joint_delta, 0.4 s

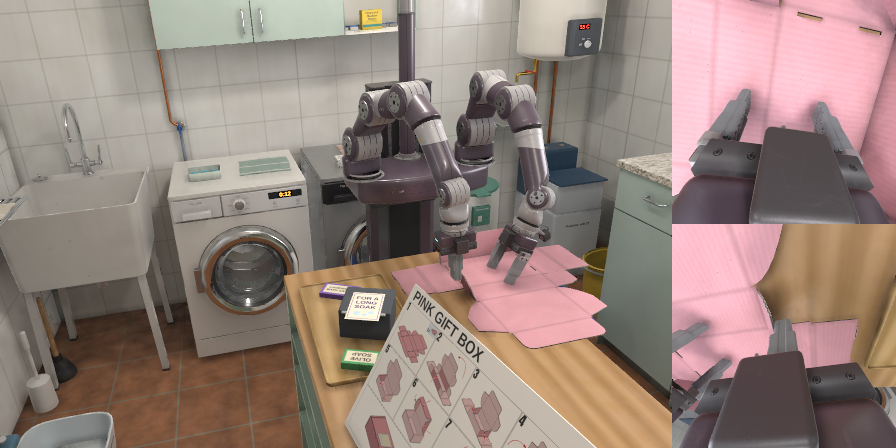R joints -13 40 22 80 5 36 8, 498 -74 66, 0 6 -100, 1 -100 -6, 0. L joints -1 27 58 67 46 38 -129, 450 82 20, 0 -44 -90, -100 0 0, 85. Torso joints 756. Base. Camera 1629 -614 746, -90 19 -39, 23 97 -6

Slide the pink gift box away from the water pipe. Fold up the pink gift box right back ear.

R422532475456447543620500 L499514503491504496496501 T499 B500500500
